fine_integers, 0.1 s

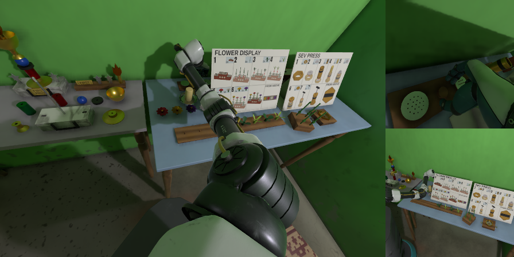R 458 -731 48, 0 0 -100, 3 -100 0, 42, tips 15 18 124, 24 76 126, 6 76 125, -10 40 66, -22 39 59. Base. Head -56 47. Camera 121 -86 521, 25 -55 -79, -82 -56 13
45831,-73066,4760,-31378,-448,-16,4234,1506,1823,12409,2372,7556,12561,620,7558,12545,-1007,4022,6639,-2171,3885,5933,0,0,0,-9793,8210

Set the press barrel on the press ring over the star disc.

45610,-73231,3062,-31367,-496,24,4255,1519,1799,12411,2369,7561,12558,617,7564,12542,-1014,3955,6578,-2149,3885,5917,3,3,2,-9788,8209
